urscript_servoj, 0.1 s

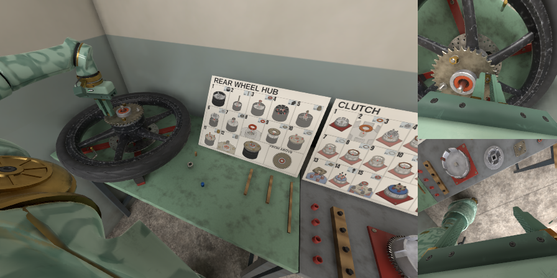R joints 30 137 -22 114 161 -93 29, 313 -476 341, 1 1 -100, 1 -100 -1, 110. L joints 57 97 -53 79 -118 104 159, 346 666 166, -1 1 -100, -48 88 1, 12. Torso joints 292. Base. Head 35 45. Camera 151 47 530, 58 41 -71, 57 -82 0
servoj([0.5216, 2.3903, -0.3877, 1.9853, 2.8029, -1.6301, 0.5028]) # right
rq_move(0) # right
servoj([0.9994, 1.6847, -0.9292, 1.3735, -2.0583, 1.8183, 2.7785]) # left
rq_move(227) # left
set_torso([0.292])
set_base([0.000, 0.000, 0.0000])
set_head([0.6096, 0.7846])

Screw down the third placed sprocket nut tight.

servoj([0.5221, 2.3895, -0.3888, 1.9861, 2.8015, -1.6293, 0.5027]) # right
servoj([1.0321, 1.6852, -0.9583, 1.3766, -2.0644, 1.8214, 2.6727]) # left
rq_move(238) # left
set_head([0.6069, 0.7856])
